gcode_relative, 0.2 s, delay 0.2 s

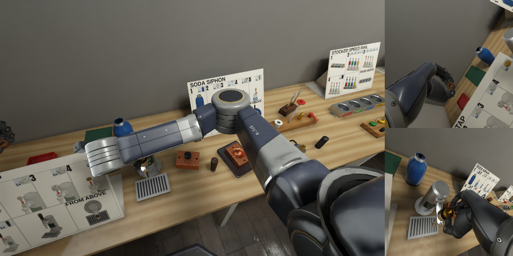R 449 51 218, 1 0 -100, 87 -48 1, 12, tips 14 28 107, 18 65 108, 6 45 63, -10 43 56, -22 42 51. L 492 363 378, 32 12 -94, -89 39 -25, 14, tips 14 -31 124, 24 -60 125, 6 -60 126, -10 -43 56, -22 -42 51. Base. Head -17 49. Camera 107 -22 727, 63 -20 -75, -30 -95 0

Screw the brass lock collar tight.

T1 G91 G1 X0.9 Y0.3 Z1.5 A-0.2 B0.3 C-0.5 S21.7
T1 M100 (thumb) 0.3 -3.7 -0.7
T1 M100 (index) -0.9 1.9 0.0
T1 M100 (middle) 0.0 -1.0 5.1
T1 M100 (ring) 0.2 -1.6 3.1
T1 M100 (little) -0.3 -1.0 1.1
T2 G91 G1 X0.4 Y0.2 Z-0.2 A0.0 B0.0 C0.0 S0.2
